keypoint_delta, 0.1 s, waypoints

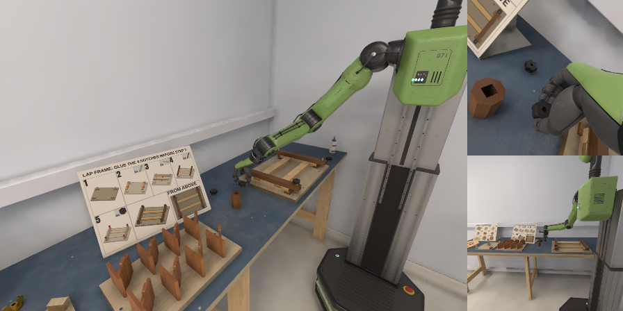R 29 492 876, 0 100 1, -85 0 53, 30, tips 15 25 124, 24 70 125, 6 70 126, -10 43 56. Base. Camera 567, -1 37 93, 100 3 0

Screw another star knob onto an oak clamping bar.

R527470497484500509512499497t501518495i499492498m500491497r500500500 B500500500
